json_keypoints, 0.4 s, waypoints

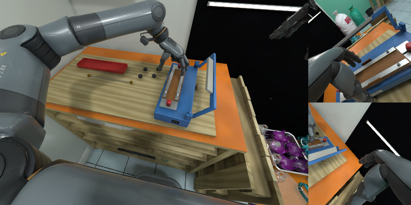R 522 -303 320, 0 0 -100, 97 26 0, 96, tips 17 -13 122, 29 106 123, 6 107 125, -18 107 121. L 574 22 144, 0 0 -100, 3 100 0, 88, tips 16 6 124, 28 -99 125, 6 -99 124, -13 -40 66. Base. Camera 123 14 481, 59 12 -80, 19 -98 0
{"right": {"points": [522.3, -303.0, 440.3, 466.0, -318.4, 320.5, 578.0, -288.5, 320.1], "thumb": [16.9, -12.8, 121.9], "index": [29.1, 106.0, 123.5], "middle": [5.6, 107.0, 124.6], "ring": [-18.0, 106.9, 121.1]}, "left": {"points": [573.3, 21.2, 264.4, 575.4, 75.8, 144.7, 572.0, -32.4, 144.2], "thumb": [16.2, 5.7, 123.7], "index": [28.4, -99.2, 124.7], "middle": [5.6, -98.9, 124.4], "ring": [-13.1, -40.4, 66.4]}, "base": [0.0, 0.0, 0.000]}

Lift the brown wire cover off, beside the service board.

{"right": {"points": [522.6, -302.4, 440.2, 466.1, -317.6, 320.5, 578.4, -288.6, 320.0], "thumb": [16.8, -12.7, 121.9], "index": [29.1, 105.9, 123.5], "ring": [-18.0, 106.8, 121.1]}, "left": {"points": [553.7, -3.0, 253.2, 559.3, 50.3, 132.9, 547.9, -57.4, 133.4], "thumb": [16.4, 5.7, 123.7], "index": [28.8, -99.3, 124.6], "middle": [5.6, -99.1, 124.2], "ring": [-13.2, -40.4, 66.5]}}
